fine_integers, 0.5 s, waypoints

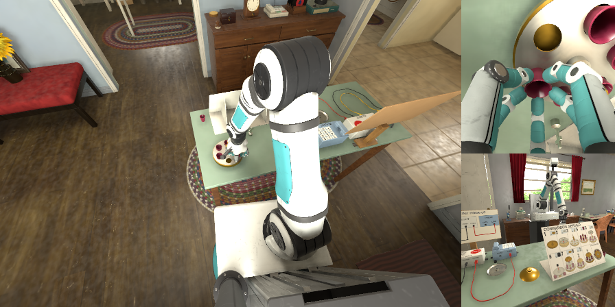R 490 87 58, 14 -6 -99, 96 -22 15, 30, tips 0 -23 146, 22 -7 146, 13 19 146, -14 18 146, -22 -7 146. Base. Camera 11 180 837, 52 -6 -85, -12 -99 0
48962,8656,5790,23570,18666,1126,2972,0,-2278,14575,2174,-699,14566,1303,1896,14589,-1391,1807,14641,-2196,-691,14591,0,0,0

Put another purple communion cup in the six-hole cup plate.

48927,8645,4754,23552,18667,1154,3173,0,-2386,14585,2280,-704,14573,1306,1998,14591,-1491,1932,14669,-2300,-696,14595,0,3,0
